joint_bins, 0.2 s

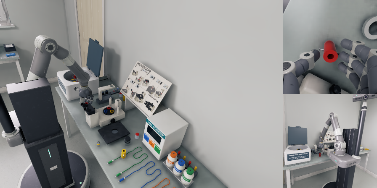R joints 78 18 2 130 -8 34 -31, 164 -397 850, 3 -4 -100, 59 -81 5, 42, tips 0 -34 176, 30 31 178, 0 31 178, -30 31 178. Torso joints 699. Base. Camera -1056 34 1844, 62 -55 -56, -60 -79 12

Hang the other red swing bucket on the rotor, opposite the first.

128 128 128 128 128 128 128 63 128 126 128 128 131 128 128 131 128 128 131 128 128 128 128 128
